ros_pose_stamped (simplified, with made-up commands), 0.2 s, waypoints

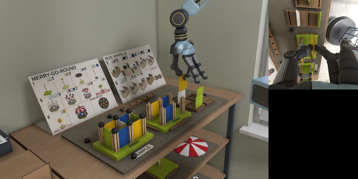R 653 155 218, -8 -4 -100, -92 -38 9, 0, tips 0 -11 174, 30 102 174, 0 8 177, -30 95 176. Camera -377 849 627, 86 -36 -36, -40 -91 -5
pose: {position: {x: 0.6535, y: 0.1552, z: 0.2176}, orientation: {x: 0.830, y: -0.556, z: -0.021, w: 0.041}}
gripper: {position: 0.0000}
thumb: {thumb_x: 0.0000, thumb_y: -0.0114, thumb_z: 0.1743}
index: {index_x: 0.0303, index_y: 0.1015, index_z: 0.1742}
middle: {middle_x: 0.0000, middle_y: 0.0083, middle_z: 0.1771}
ring: {ring_x: -0.0303, ring_y: 0.0948, ring_z: 0.1764}

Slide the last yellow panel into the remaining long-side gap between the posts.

pose: {position: {x: 0.6230, y: 0.1878, z: 0.2174}, orientation: {x: 0.830, y: -0.555, z: -0.024, w: 0.041}}
gripper: {position: 0.0005}
thumb: {thumb_x: 0.0000, thumb_y: 0.0182, thumb_z: 0.1562}
index: {index_x: 0.0303, index_y: 0.1075, index_z: 0.1699}
middle: {middle_x: 0.0000, middle_y: -0.0372, middle_z: 0.1437}
ring: {ring_x: -0.0303, ring_y: 0.0946, ring_z: 0.1765}
